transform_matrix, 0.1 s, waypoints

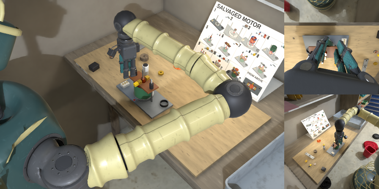R 607 -29 173, -2 2 -100, 58 82 0, 28. Base. Camera -227 -681 1068, 59 41 -70, 55 -84 -3
matrix: -0.817 0.576 -0.020 0.607 0.576 0.817 0.016 -0.029 0.026 0.002 -1.000 0.173; gripper: 0.028
base: 0.000 0.000 0.000

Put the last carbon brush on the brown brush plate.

matrix: -0.530 0.848 -0.036 0.621 0.845 0.531 0.060 0.005 0.069 0.002 -0.998 0.163
base: 0.000 0.000 -0.001
